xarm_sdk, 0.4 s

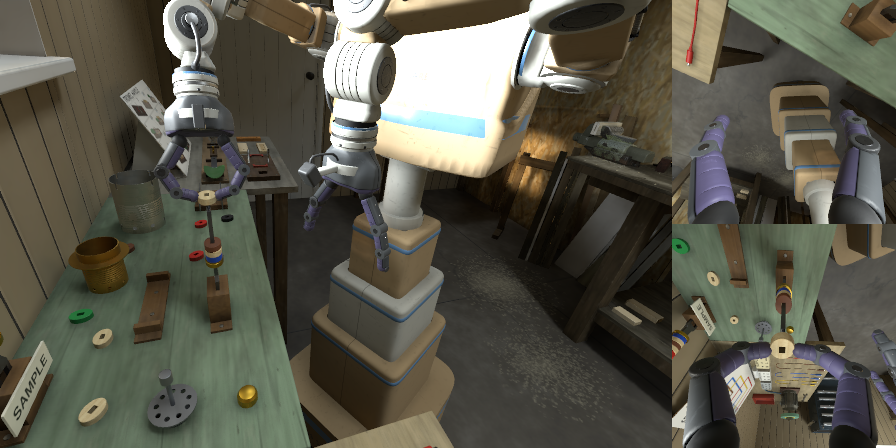R 514 -50 230, 16 30 -94, -87 48 0, 21, tips 0 -21 130, 0 17 131. L 392 118 189, 0 0 -100, 0 -100 0, 126, tips 0 75 146, 0 -74 147. Base. Camera 735 382 454, -68 -56 -48, -66 74 8
right.set_servo_cartesian([513.5, -50.0, 229.9, 179.9, 19.9, -119.0])
right.set_gripper_position(145)
right.move_thumb(0.0, -21.2, 130.0)
right.move_index(0.0, 16.8, 131.0)
left.set_servo_cartesian([392.3, 118.2, 189.3, -180.0, 0.1, 0.0])
left.set_gripper_position(850)
left.move_thumb(0.0, 74.6, 146.0)
left.move_index(0.0, -74.1, 146.5)
base.move(0.0, 0.0, 0.0)

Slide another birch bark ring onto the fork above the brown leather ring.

right.set_servo_cartesian([512.5, -52.7, 217.2, 179.9, 19.9, -119.0])
right.set_gripper_position(40)
right.move_thumb(0.0, -17.2, 128.1)
right.move_index(0.0, 11.8, 129.0)
